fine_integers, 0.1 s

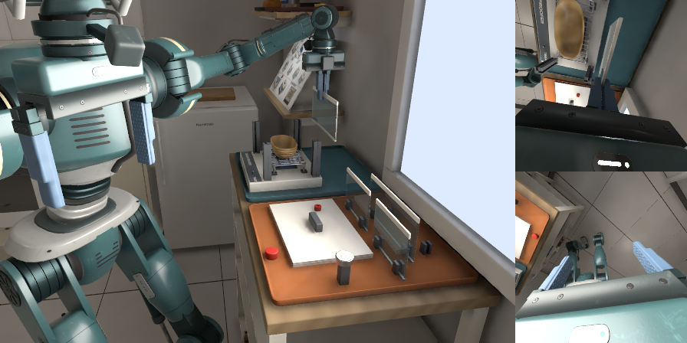R 356 -217 342, 0 0 -100, 0 -100 0, 110. L 304 578 262, 1 1 -100, 79 62 1, 3. Base. Camera 683 -456 501, -46 79 -40, 87 49 -2
35555,-21693,34159,-31408,-3,6,11000,30429,57835,26167,13724,28178,166,313,0,0,0

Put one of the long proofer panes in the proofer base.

35556,-21702,34157,-31413,-2,0,11000,26194,60666,26326,13744,28227,86,2,-5,3,0
